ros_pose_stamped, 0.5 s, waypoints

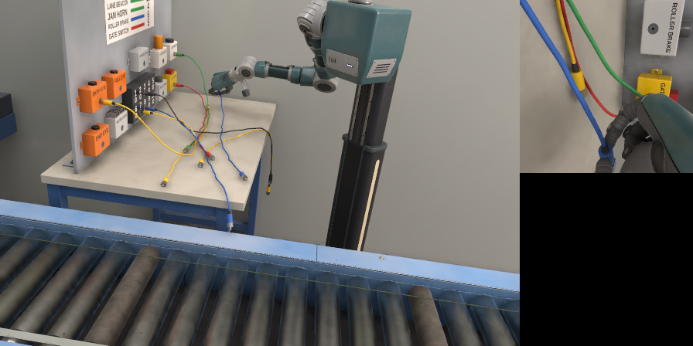R 82 -699 907, -34 -65 -68, 91 -40 -8, 3, tips 18 33 107, 20 58 109, 6 45 64, -10 41 57, -22 41 51. Base. Camera 1139 989 1486, -56 -71 -43, -81 58 9
pose: {position: {x: 0.0822, y: -0.6990, z: 0.9074}, orientation: {x: 0.758, y: 0.514, z: -0.354, w: 0.189}}
gripper: {position: 0.0033}
thumb: {thumb_x: 0.0175, thumb_y: 0.0333, thumb_z: 0.1066}
index: {index_x: 0.0195, index_y: 0.0583, index_z: 0.1086}
middle: {middle_x: 0.0065, middle_y: 0.0450, middle_z: 0.0635}
ring: {ring_x: -0.0103, ring_y: 0.0411, ring_z: 0.0569}
little: {little_x: -0.0217, little_y: 0.0410, little_z: 0.0514}
base: {forward: 0.0000, left: 0.0000, turn_left: 0.000}

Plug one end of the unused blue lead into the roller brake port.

pose: {position: {x: 0.1543, y: -0.7016, z: 0.9674}, orientation: {x: 0.652, y: 0.664, z: -0.316, w: 0.183}}
gripper: {position: 0.0000}
thumb: {thumb_x: 0.0201, thumb_y: 0.0490, thumb_z: 0.0982}
index: {index_x: 0.0212, index_y: 0.0416, index_z: 0.0980}
middle: {middle_x: 0.0065, middle_y: 0.0448, middle_z: 0.0628}
ring: {ring_x: -0.0103, ring_y: 0.0433, ring_z: 0.0557}
little: {little_x: -0.0213, little_y: 0.0413, little_z: 0.0511}
base: {forward: 0.0000, left: -0.0002, turn_left: 0.000}
